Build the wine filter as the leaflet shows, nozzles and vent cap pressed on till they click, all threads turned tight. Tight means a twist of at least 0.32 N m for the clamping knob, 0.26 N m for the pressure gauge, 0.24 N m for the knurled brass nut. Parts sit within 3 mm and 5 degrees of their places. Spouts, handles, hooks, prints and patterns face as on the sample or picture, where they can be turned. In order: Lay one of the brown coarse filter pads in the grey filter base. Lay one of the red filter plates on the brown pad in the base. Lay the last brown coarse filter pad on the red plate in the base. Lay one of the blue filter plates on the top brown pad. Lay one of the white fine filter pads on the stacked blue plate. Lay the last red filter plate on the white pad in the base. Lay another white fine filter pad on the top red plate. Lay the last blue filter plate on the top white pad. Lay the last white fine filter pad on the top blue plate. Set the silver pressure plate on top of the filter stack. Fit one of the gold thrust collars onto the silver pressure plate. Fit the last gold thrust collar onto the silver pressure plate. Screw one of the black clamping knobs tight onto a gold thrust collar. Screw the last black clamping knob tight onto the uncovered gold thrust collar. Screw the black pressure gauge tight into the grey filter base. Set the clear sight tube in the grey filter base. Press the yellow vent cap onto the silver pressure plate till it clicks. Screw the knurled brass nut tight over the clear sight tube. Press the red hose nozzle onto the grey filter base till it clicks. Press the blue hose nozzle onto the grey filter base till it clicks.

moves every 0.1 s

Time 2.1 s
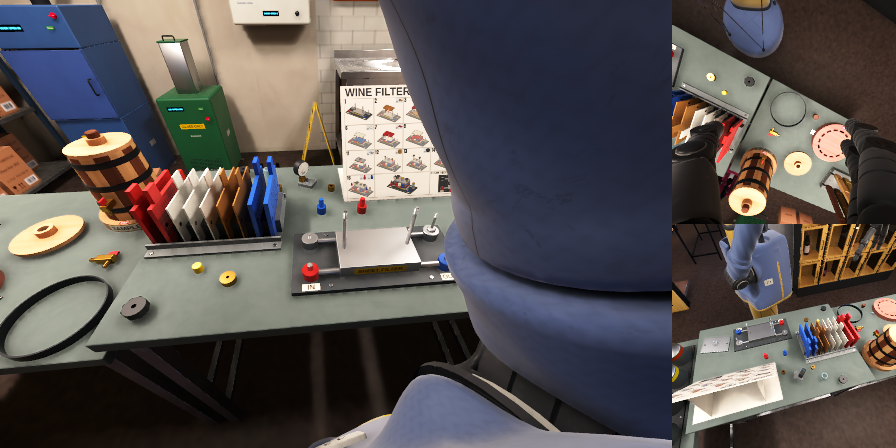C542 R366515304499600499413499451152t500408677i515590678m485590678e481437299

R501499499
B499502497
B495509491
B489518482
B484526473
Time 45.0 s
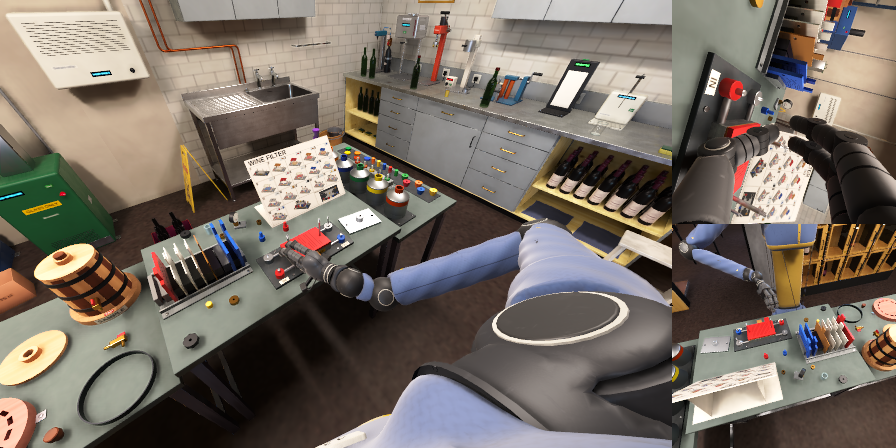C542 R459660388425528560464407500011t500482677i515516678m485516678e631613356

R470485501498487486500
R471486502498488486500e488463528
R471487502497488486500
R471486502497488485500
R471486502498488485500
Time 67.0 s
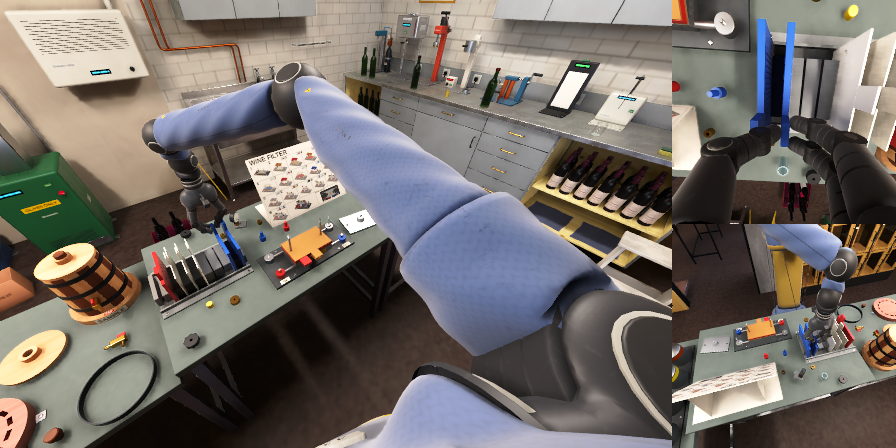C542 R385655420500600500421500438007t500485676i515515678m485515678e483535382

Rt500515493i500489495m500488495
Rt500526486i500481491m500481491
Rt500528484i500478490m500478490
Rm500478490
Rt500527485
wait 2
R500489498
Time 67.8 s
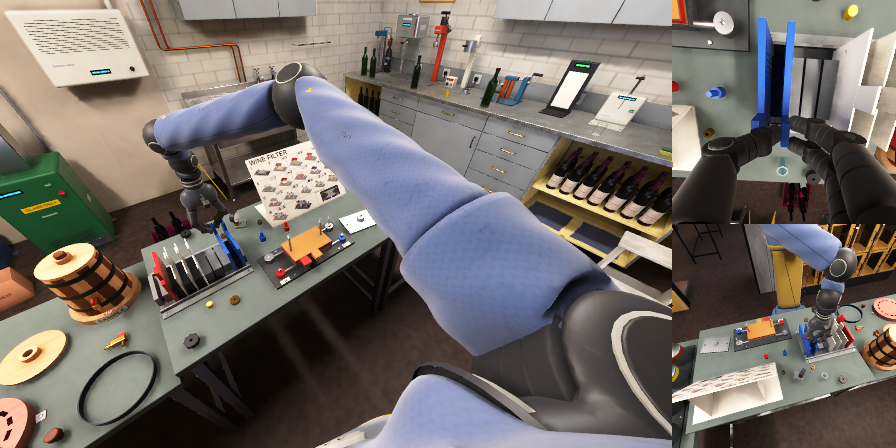C542 R385655420500600500421500438004t500488675i515514677m485514677e484535382

R500479498
R500473499
R500471499
R500467498e493482493
R500460498
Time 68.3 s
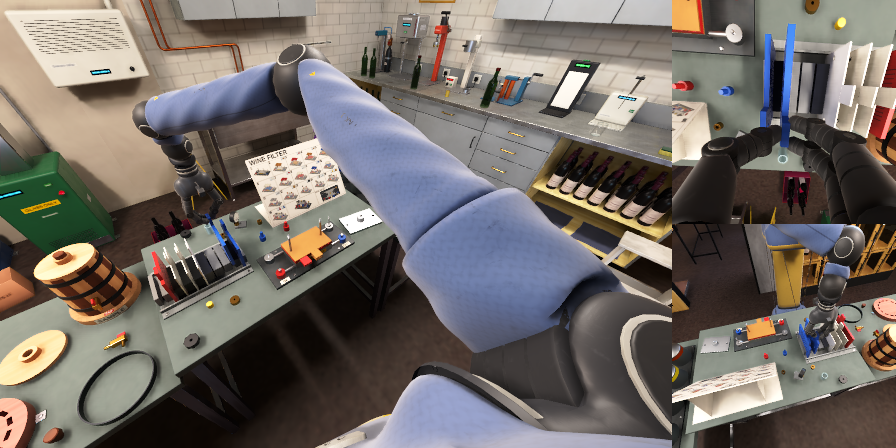C542 R385642420499600500421500438004t500488675i515514677m485514677e485526381

R500453498e494472490
R500448498e492465486
R500445498e491467485
R501446499e495477489
R506449498500502502500e511482499
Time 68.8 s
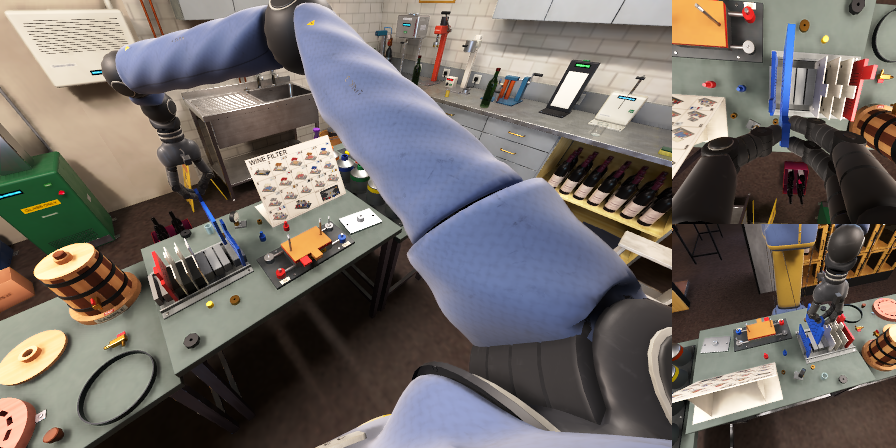C542 R385614420499600500421500438004t500488675i515514677m485514677e486507377

R513455498500504505500e530484508
R520473498500505508500e546492517
R524490497501506510500e557503523
R525499496501507512500e562512525
R526505495500507513500e566519524
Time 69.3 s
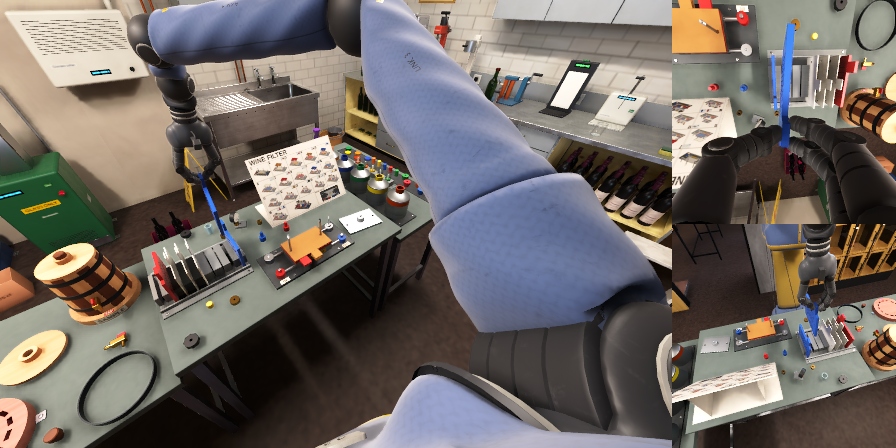C542 R395602419483598504416488447004t500488675i515514677m485514677e515504386

R527508495500508514500e568522521
R529509494500508514500
R530509494501508515500
R532510495501509516500
R533511495500509516500
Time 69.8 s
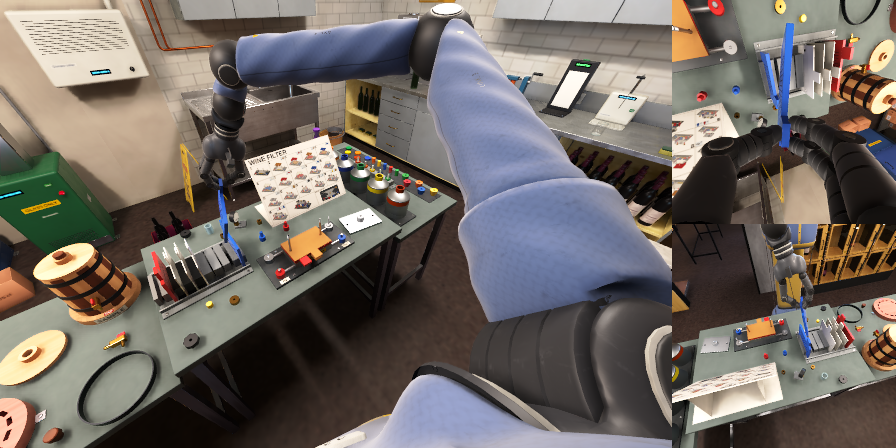C542 R411607418458590512415465460004t500488675i515514677m485514677e554516394

R532512495500509516500e570535501
R531512495501509516500e569533496
R531511494501509516500
R532511494501508516500i500477489m500477489
R532511495501508516500
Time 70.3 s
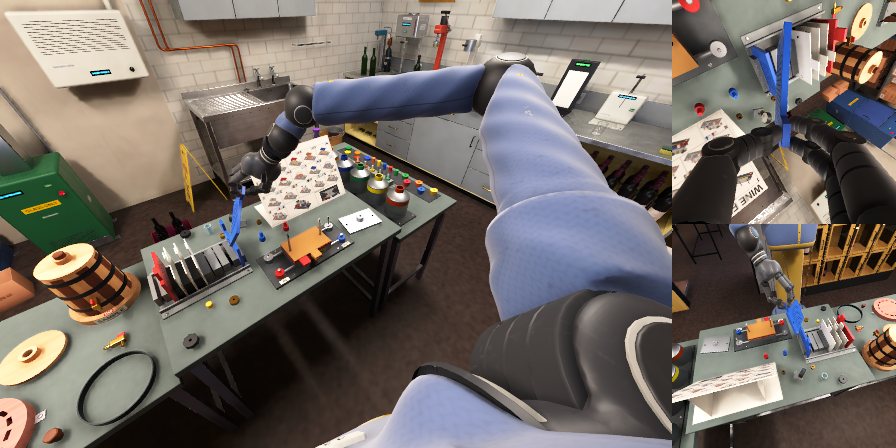C542 R428614416436574523423442473004t500488675i515514677m485514678e590534391

R531511495501509517500
R531511495501509517500
R531511494501509516500
R531511494502509516500e551532473
R530512494502509517500e547529472
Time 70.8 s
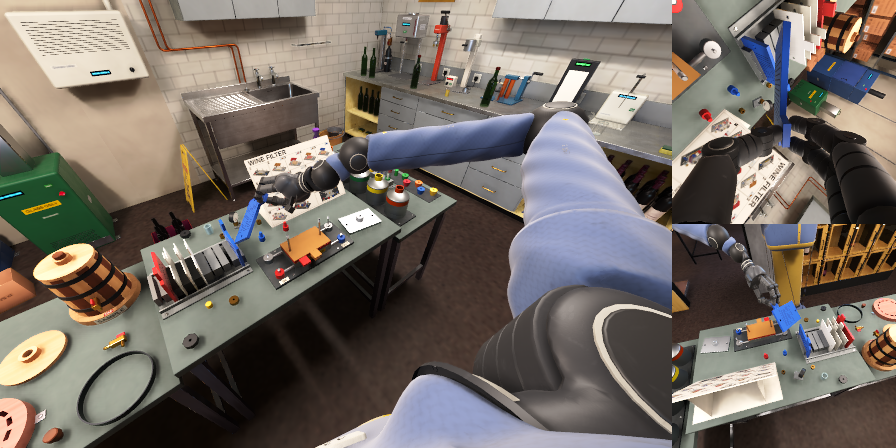C542 R446621414423552538440422484004t500488675i515514677m485515678e619553379

R530512495502509517500
R531512496502509517500
R531511496502509517500
R530511495502509517500t500525486m500476488
R529512496502509517500
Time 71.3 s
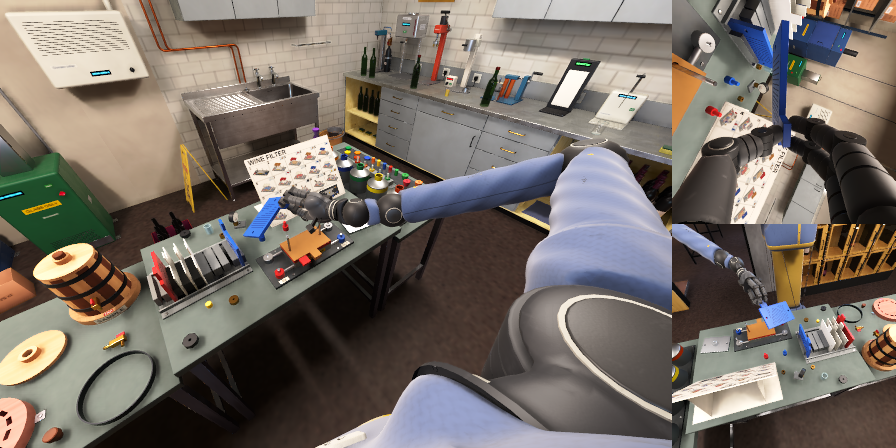C542 R463627413420526554463408490004t500489675i515514677m485515678e637568366

R529513496502509517500
R529512496502509518500e502525493
R529512496503509518500
R529513495503510517500
R529514495503510517500
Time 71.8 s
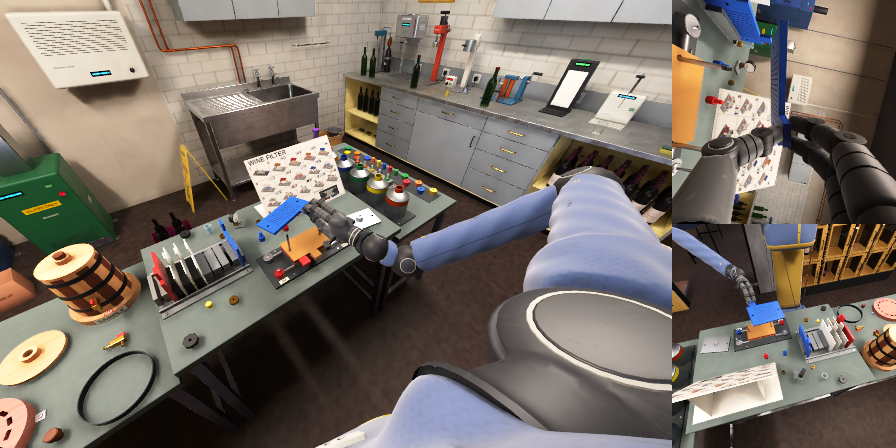C542 R481634412426501568491401491003t500489674i515514677m485515678e639581362

R527516496503510517500
R525518496502509516500
R519523496502507513500e481534503
R511526496502505509500
R503525497502503505500t500524488m500475488e486529499
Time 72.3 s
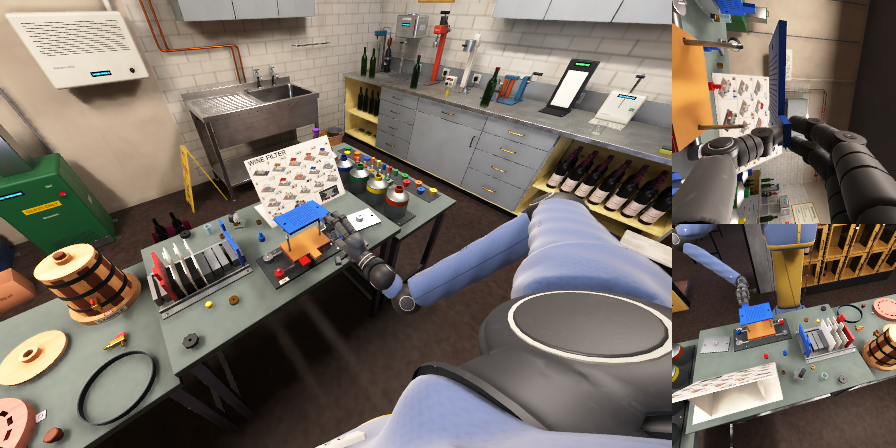C542 R495645410438483577513401488003t500489674i515514677m485515678e633598362

R498522498e493525494
R497513498e497516495
hold
R498499498
hold
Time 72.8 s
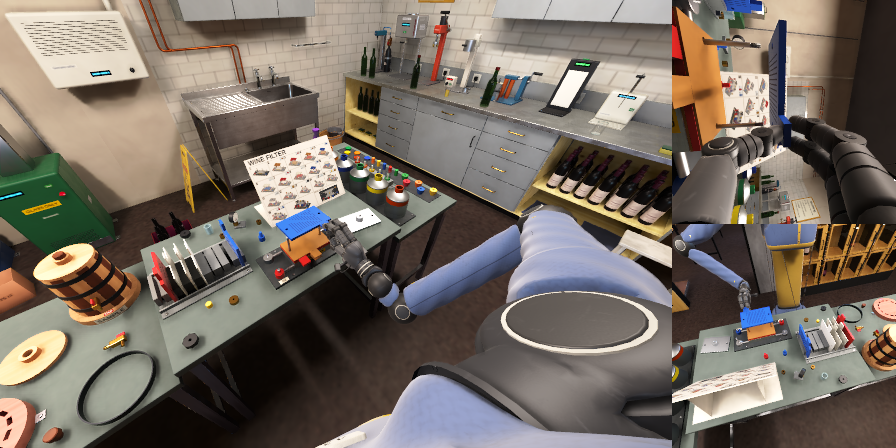C542 R495652410440481577514402487004t500489674i515514678m485515678e631605360

R499498498500500501500
hold
Rm500474487
hold
hold
hold
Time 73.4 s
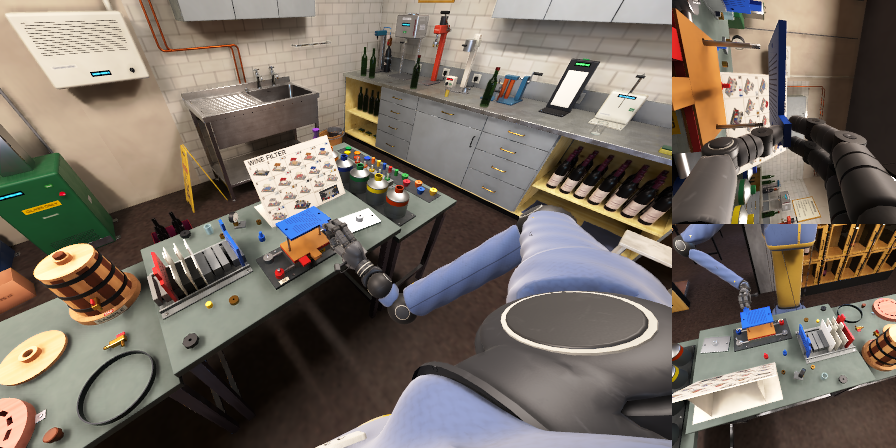C542 R494652410440481578514402488004t500489674i515514678m485515678e631605360

R499502499501500501500
R499506498e499510495
R498508498502501501500e500513493
R499507498e499512494
R499505499e501508495
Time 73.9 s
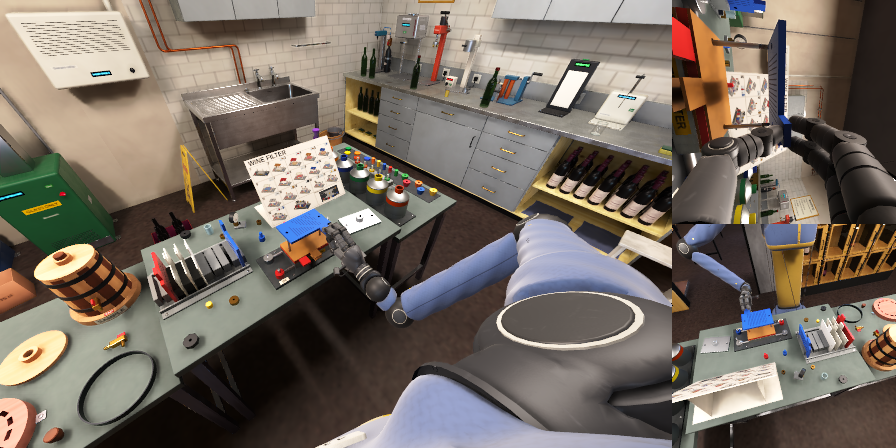C542 R494656410440480578515402486004t500489674i515514678m485515678e630610358

R499502500e503506495
R499500501e503505495
R499500501e503504495
R499501500e503505494
R499503498e503506494
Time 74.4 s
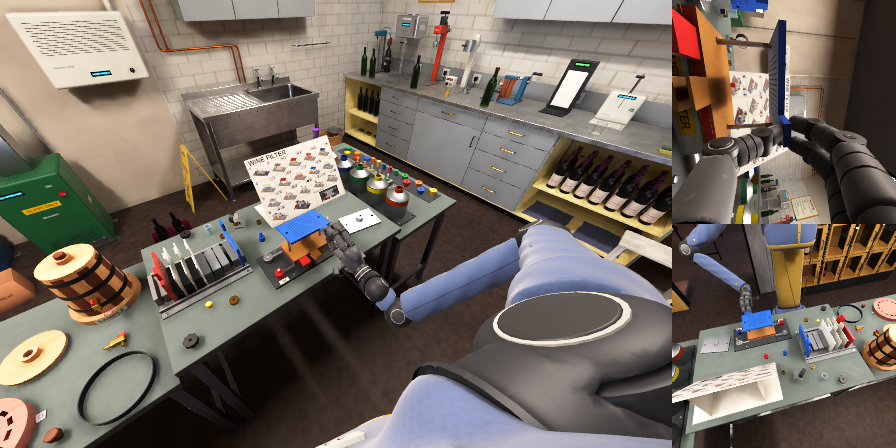C542 R494658411440480578515402486004t500489674i515514678m485515678e631613355

R500504498t500523488i500476488m500473486e502506494
R500504499e502506494
hold
hold
hold
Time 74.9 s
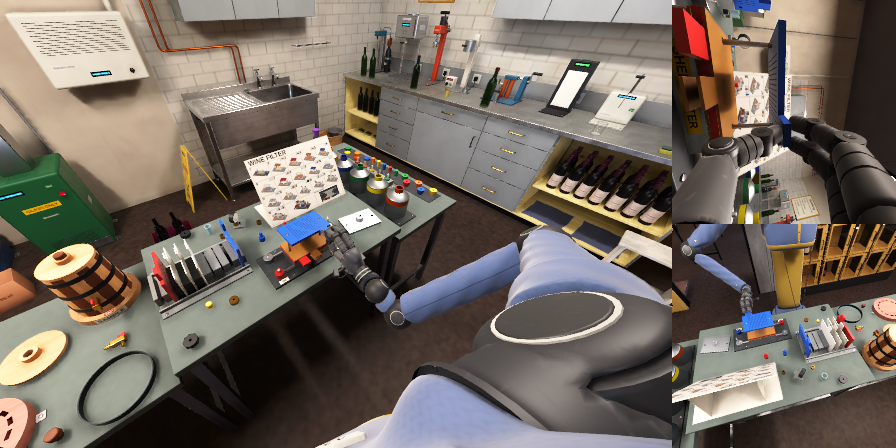C542 R494660411440480578515402486004t500489674i515514677m485515678e632616353

hold
hold
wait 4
R499506499t500522489e501508494
R499515499e502514489
R499520499499500500500e501513491
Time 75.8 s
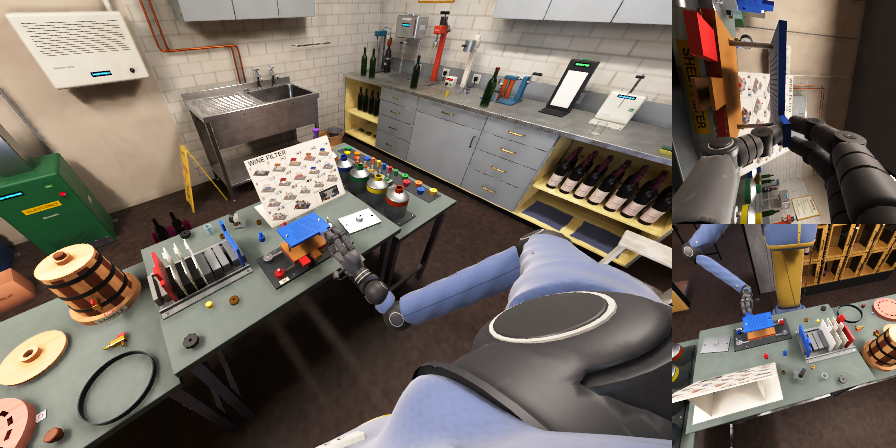C542 R494663411440480578515402486004t500489674i515514677m485515678e632619351

R500519499498500499500e499507496
R499516499497500498500
R499513499497500497500
R499511498496500497500
R499510499495500496500
